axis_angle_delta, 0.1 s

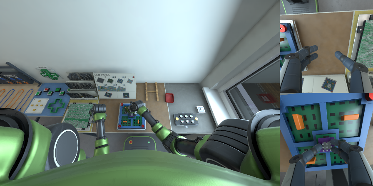R 375 82 916, 1 -2 -100, 0 -100 2, 21, tips 0 -20 145, 12 19 146, -12 19 145. L 331 352 978, 0 0 -100, 14 99 0, 44, tips 0 31 145, 12 -30 147, -12 -30 146. Base. Head 0 60. Camera 95 0 1816, 50 0 -87, 0 -100 0

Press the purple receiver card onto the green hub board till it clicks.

right position: 0.0 -0.1 -1.2; rotation: -0.89 0.28 0.35 0.2; gripper: 0.6; thumb: 0.0 1.7 -0.7; index: 0.0 -1.2 -0.3; middle: 0.0 -1.2 -0.3
left position: 0.1 0.0 0.0; rotation: 0.00 1.00 0.00 0.1; gripper: 4.4; thumb: 0.0 -0.1 0.0; index: 0.0 0.0 0.0; middle: 0.0 0.0 0.0
base: 0.0 0.0 0.0
head: -0.1 0.0
